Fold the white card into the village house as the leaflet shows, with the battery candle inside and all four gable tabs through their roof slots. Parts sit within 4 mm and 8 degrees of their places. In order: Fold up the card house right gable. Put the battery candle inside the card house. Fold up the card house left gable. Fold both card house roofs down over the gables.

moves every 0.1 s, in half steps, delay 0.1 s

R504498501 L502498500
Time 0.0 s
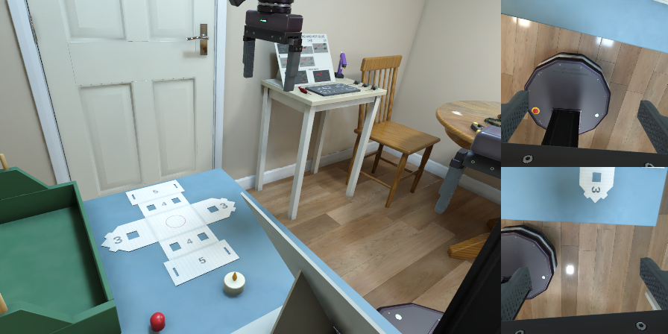C528 R512535415500600500433500575110e563436460 L585560335500600500433500574110e671535329

hold
Le494498483
Le491496473
L504500499e491496475
Le491496479
hold
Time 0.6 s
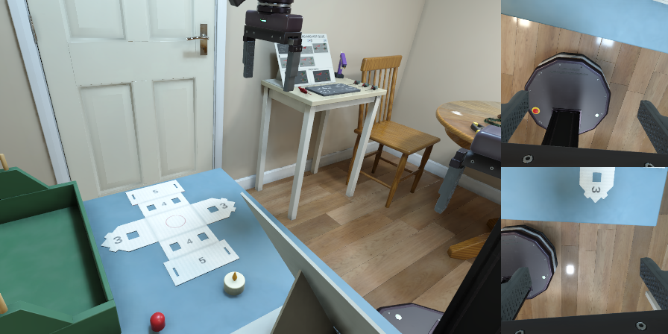C528 R512536415500600500433500575110e563436460 L585560335500600500433500575110e670534324

hold
hold
B501498499
B503493497
B505486494
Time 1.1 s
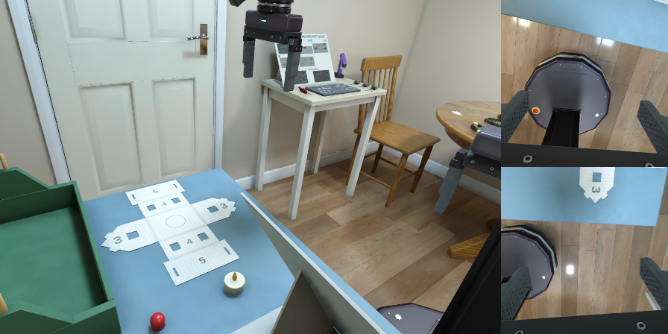C528 R512535415500600500433500575110e563436461 L585560335500600500433500575110e669534323

B508479491
B510472488
B512466486
B514461483
B516457481
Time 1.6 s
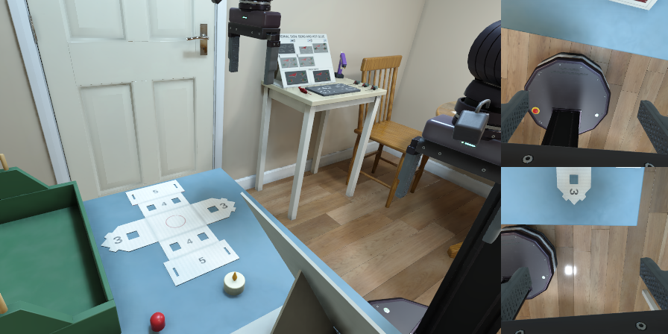C528 R501535427500600500436500577110e554436471 L572560344500600500436500577110e655534329

B517453480
B518450479
B519448477
B519447476
B519446476
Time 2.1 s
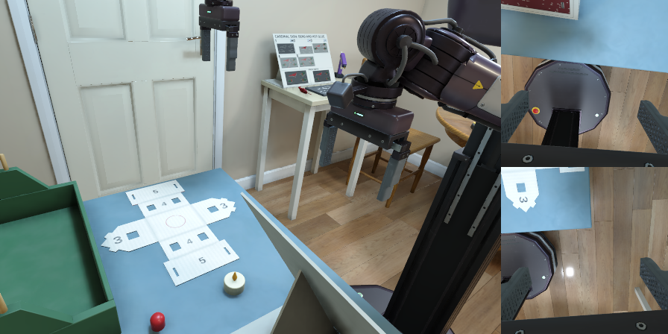C528 R480536454500600500443500582110e537436493 L544560366500600500443500582110e626534344

B519446477
B519448478
B518450479
B517453480
B515458482
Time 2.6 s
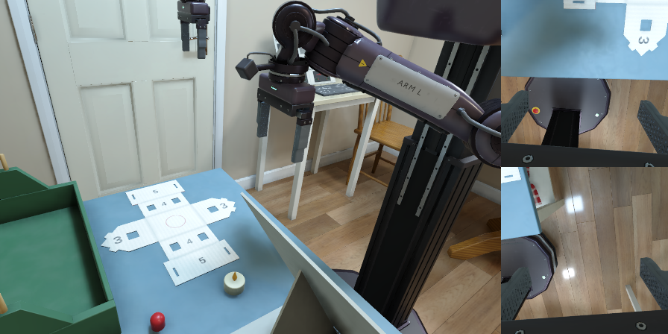C528 R460536486500600500450500587110e520436520 L516560393500600500450500587110e596534363

B513463483
B512468486
B510474489
B508480491
B505487494
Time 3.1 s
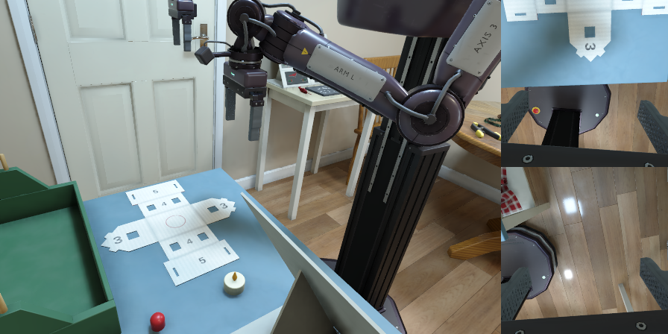C528 R448536508500600500455500590110e510436539 L499560412500600500455500589110e577534377

B502494497
hold
hold
hold
hold
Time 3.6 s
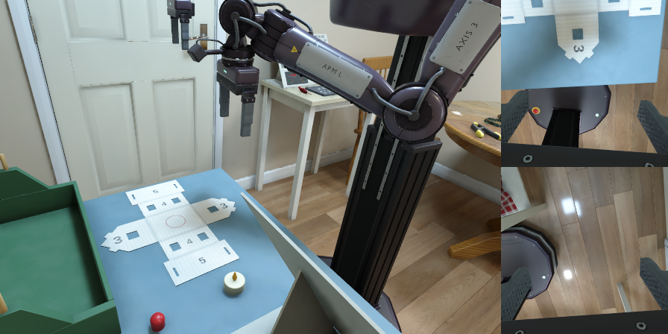C528 R447535512500600500457500590110e509436542 L496560415500600500456500590110e574534380

hold
hold
hold
hold
hold
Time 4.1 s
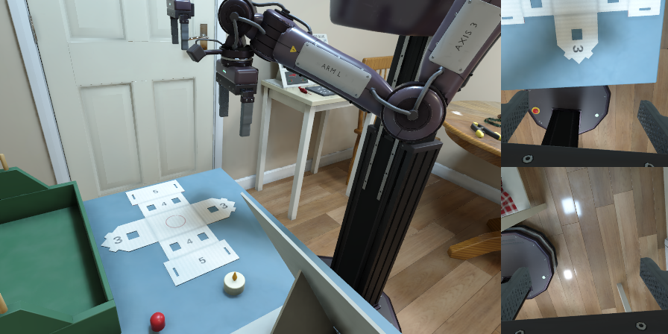C528 R447536513500600500457500590110e509436542 L495560415500600500456500590110e573534380

hold
L500500498498500502500
L489500494495502507500
L474502486488506514500
L456506478481510523500e482494476
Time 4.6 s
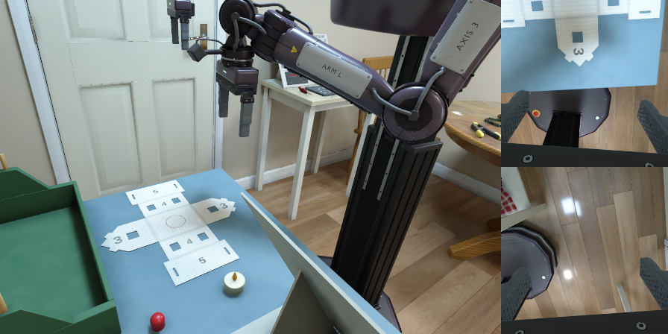C528 R447536513500600500457500590110e508436542 L494560415498600498457501590110e573534379

L439508473476514530500e481490467
L427506475475520536500e475486455
L422506478476526540500e471480444
L423510484478532542500
L429520489483538537500e471468430
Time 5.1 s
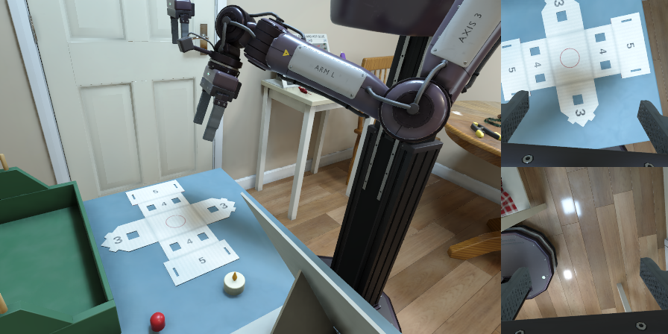C528 R447536512500600500457500590110e509436542 L476562409467592480471510595110e567530368

L444534488488544528500e473462427
L467550483495546517500e474456425
L493564471501544504500e478450424
L523576450504538487500e483444428
L547582426504528473500e486442433
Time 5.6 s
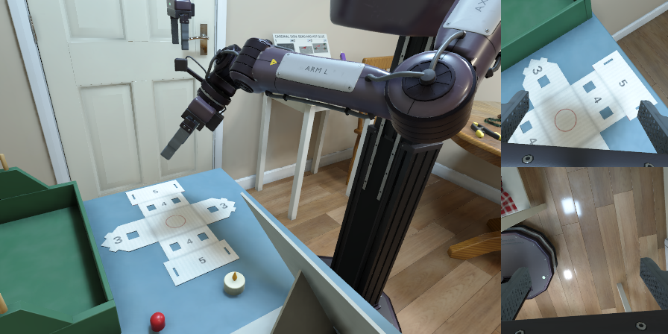C528 R447536512500600500457500590110e509436542 L463574404442581491507516598110e559519347

L570578404504518463500e489442439
L586564390505508457500e493442444
L593546382505498455500e497444452
L594530386503490455500e498450462
L589516397502486459500e499458470
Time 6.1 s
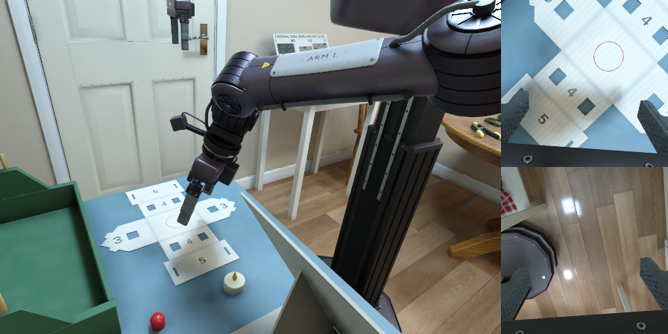C528 R447535512500600500456500590110e509436542 L482593378471596501524506597110e558503330

L578504415501484465500e499466478
L559496438500486474500e498474486
L539494462499492482500e497482492
L519498481
L507500495500498498500
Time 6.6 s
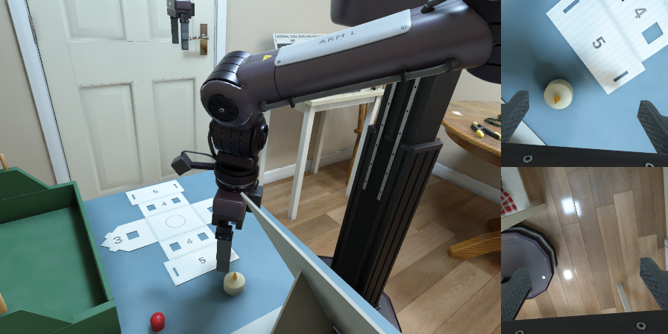C528 R447536512500600500457500590110e509436542 L500595357500600500513500599110e559494324

hold
L502498500
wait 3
L504498499
hold
L504498499
hold
hold
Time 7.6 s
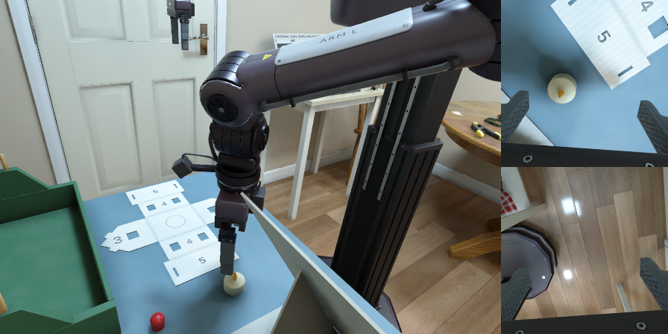C528 R447536512500600500457500590110e509436542 L500594357500600500512500599110e559494324

hold
R506502501500502500500
R509508503498504500500
R511518504498508498500
R515528506498510498500e500532512
R519538507495514497500e503546518
R523550503493516495500e503552518
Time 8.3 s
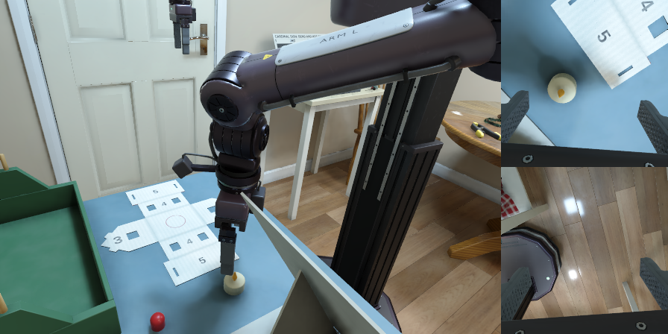C528 R449541513502600498463503593110e510443545 L500594357500600500512500599110e559494324

R530560495493518495500e502558516
R534570487493520493500e502568516
R540578472493518491500e500580512
R546586456492516489500
R547590440492516489500
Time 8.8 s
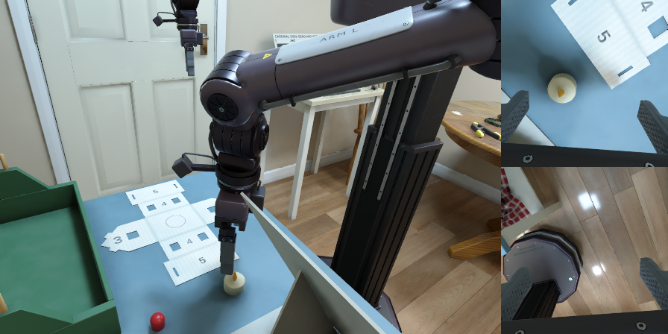C528 R457561509508599490480512597110e510461548 L500595357500600500512500599110e559495323

R551588425494512487500e485598484
R554586407494508487500e479598471
R554580388494502489500e475598459
R560574379496498488500e470592448
R557560372499494492500e464582437
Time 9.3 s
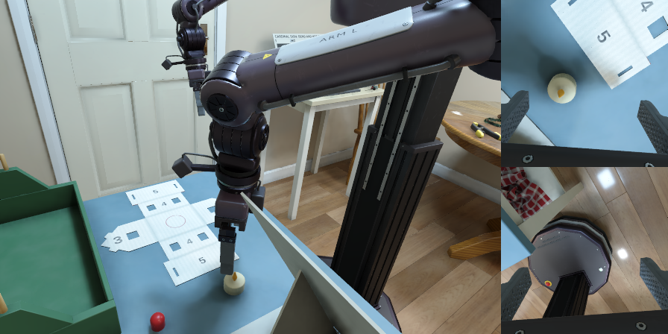C528 R469583488518597483490519598110e506482543 L500594357500600500512500599110e559494324

R556550368501490494500e460572425
R556540368502486498500e459564415
R553528372502482502500e460552411
R548518381503480504500e461540407
R544510390503478508500e463528405
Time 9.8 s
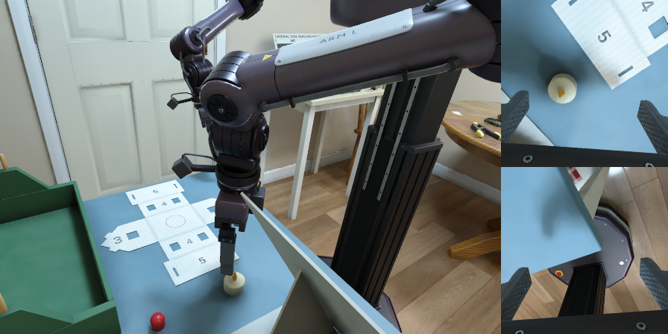C528 R484597451525596486480519596110e495501522 L500594357500600500512500599110e559494323

R537504401506478511500e465518404
R531498412506478515500e470510408
R525496423505478517500e475502415
R520494434503480518500e480496422
R514492445502482516500e483494430
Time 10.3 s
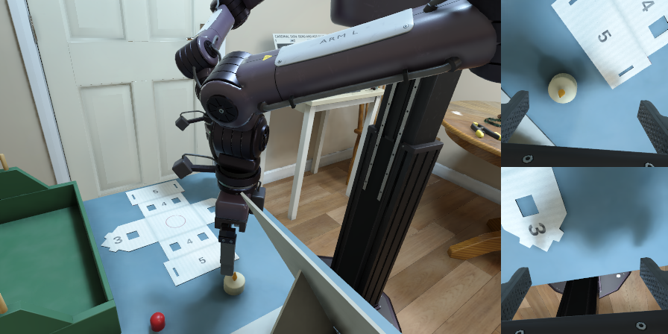C528 R493598425516599496458510590110e486505497 L500594357500600500512500599110e559494324

R509492454502486516500e486492437
R507492465502488514500e490490447
R504492475502490512500e494490458
R502494484501492508500e497494470
R501496492501496504500e499496482
